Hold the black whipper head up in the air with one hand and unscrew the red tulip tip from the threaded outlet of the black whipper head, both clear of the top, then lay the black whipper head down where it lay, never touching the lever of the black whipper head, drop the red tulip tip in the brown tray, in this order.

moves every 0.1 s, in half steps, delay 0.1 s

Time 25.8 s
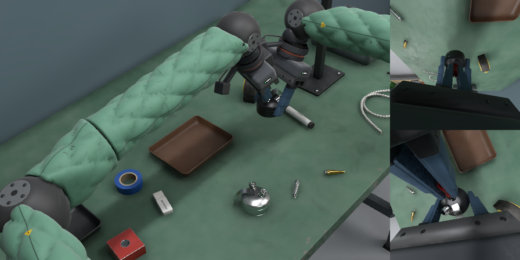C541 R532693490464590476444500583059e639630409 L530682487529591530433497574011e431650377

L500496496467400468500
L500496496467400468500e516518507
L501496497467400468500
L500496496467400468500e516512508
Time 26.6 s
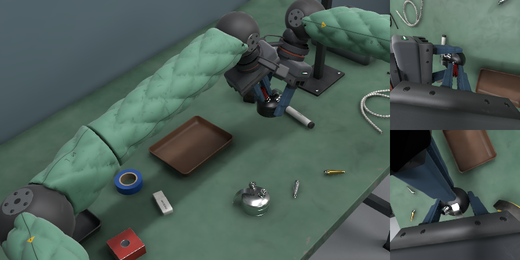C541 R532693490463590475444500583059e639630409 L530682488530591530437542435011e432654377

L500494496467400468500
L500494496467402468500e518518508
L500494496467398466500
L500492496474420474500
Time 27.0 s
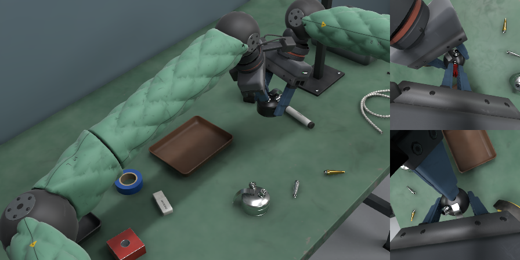C541 R532693490463590475444500583059e639630409 L530682487530591530510528405011e433657377

L500494496488462487500
hold
hold
hold
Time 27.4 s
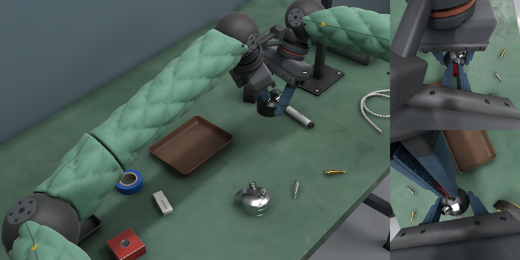C541 R532693490463590475444500583059e639630409 L530682487530591530537518409011e433658377

L501494497500500500510
L501496497
hold
L501498497502508504500e514498507
L501500497512540514500
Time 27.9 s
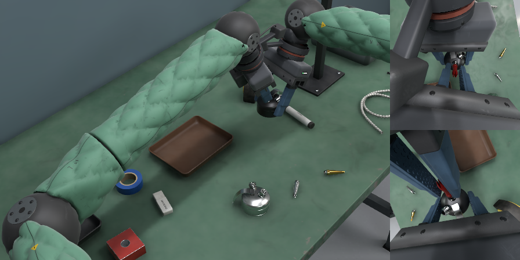C541 R532693490464590476444500583059e638630409 L530682487530591530535519408021e433657377

L499498498525574524500
L499496498529590529500e511496506
R501496497 L499496498530596531500
L501496497533596532500e512492508
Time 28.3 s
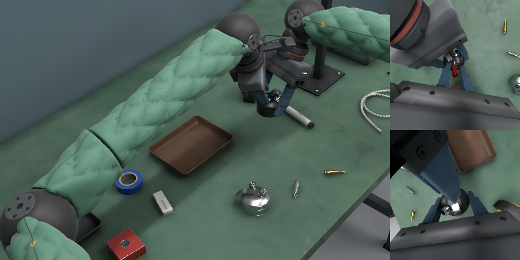C541 R532693490464590476444500583059e639630409 L530682487529591530472538412021e432655377

L501496497532594530500
L498496496530594531500
L498498496530596531500e511496506
L499496498530594531500
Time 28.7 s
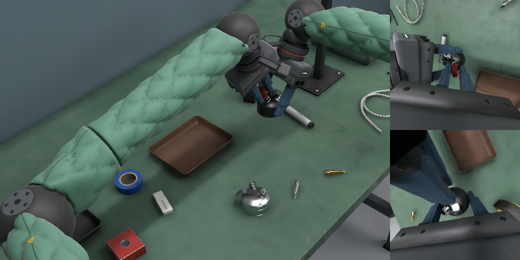C541 R532693490464590476444500583059e639630409 L530682487530591530416539463021e431653377

L501494497530594531500
L501496497530596531500e514496507
L501498497532596530500
L499496498532594530500
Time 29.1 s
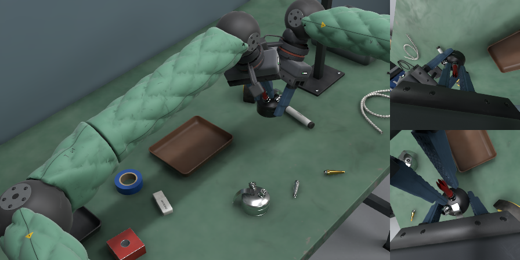C541 R532693490464590476444500583059e639630409 L530682487530591529408519535021e431650377

L501498497531596533500e513500505
L501496497530594531500
L501496497530594531500
L499498498530594531500e514500507
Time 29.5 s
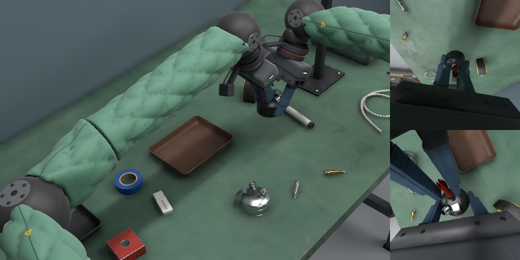C541 R532693490464590476444500583059e639630409 L530682487529591529454487588021e431649377

L499496498530592531500
L499494498532596530500e511498506
L501496497532596530500
L501496497532594530500
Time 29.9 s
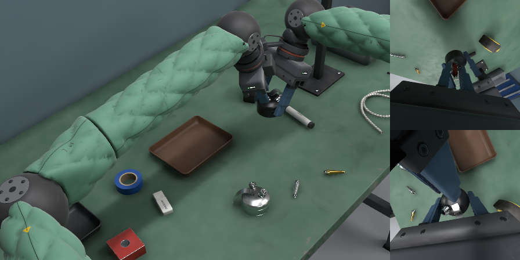C541 R532693490464590476444500583059e639630409 L530682487529591529525463589021e431647376

L501498497530594531500e514500507
L499498498531596533500
L501494497532594530500
L501494497532594530500e510504504
